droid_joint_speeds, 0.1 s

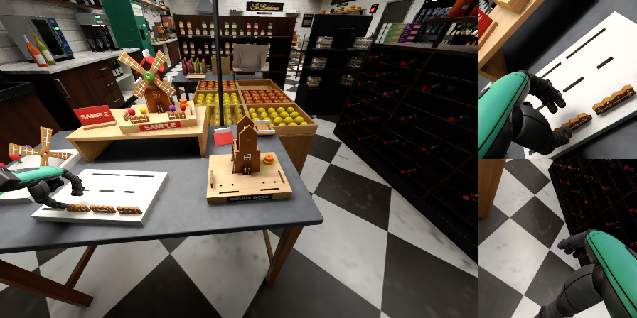R joints 85 135 -45 132 97 -80 43, 278 -487 293, 1 0 -100, 78 -62 1, 96, tips 15 -12 123, 21 106 124, 4 106 125, -13 107 122, -28 104 102. L joints 91 98 -87 111 86 -47 7, 472 437 80, 0 -2 -100, -99 14 0, 28, tips 15 -26 124, 24 -68 125, 7 -69 126, -10 -40 66, -22 -39 59. Torso joints 210. Base. Head -4 30. Camera 163 -7 449, 77 -7 -63, -8 -100 1

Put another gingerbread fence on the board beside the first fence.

[0.00, 0.00, 0.01, 0.00, 0.00, 0.00, 0.01, 0.00, 0.000, 0.000, 0.000, 0.000, 0.000, 0.000, 0.000, 0.000, 0.000, 0.000, 0.000, 0.000, 0.000, 0.000, 0.000, -0.01, 0.00, 0.00, -0.02, 0.02, 0.01, -0.03, 0.71, 0.000, 0.000, 0.000, 0.000, 0.000, 0.000, 0.000, 0.000, 0.000, 0.000, 0.000, 0.000, 0.000, 0.000, 0.000, 0.000, 0.000, 0.000, 0.00, 0.00, 0.00]
